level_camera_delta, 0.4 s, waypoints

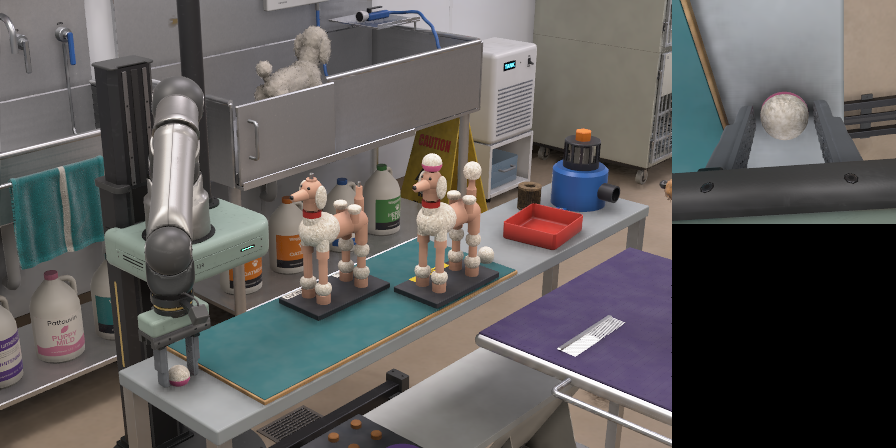R -273 850 1458, 0 100 0, -74 0 -67, 47. Base. Camera 867, 0 37 93, 100 1 0

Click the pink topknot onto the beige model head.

R500501499500500500478 B500500500
